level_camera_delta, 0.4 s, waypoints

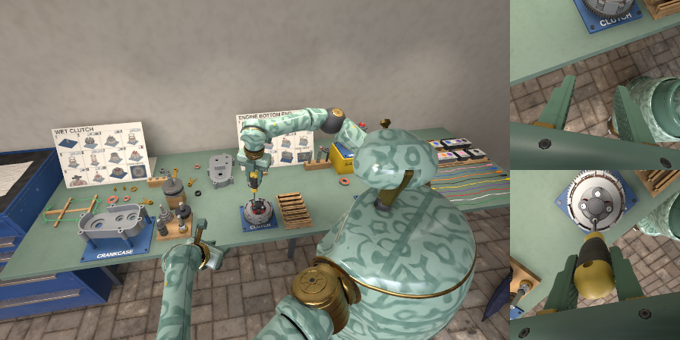R -7 605 626, -1 100 1, 94 1 -35, 32. L -121 691 399, 29 74 60, 90 0 -43, 42. Base. Camera 865, 0 67 75, 100 1 0

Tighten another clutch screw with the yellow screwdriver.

R500502502499605500490 L500499499500499501500 B500499501
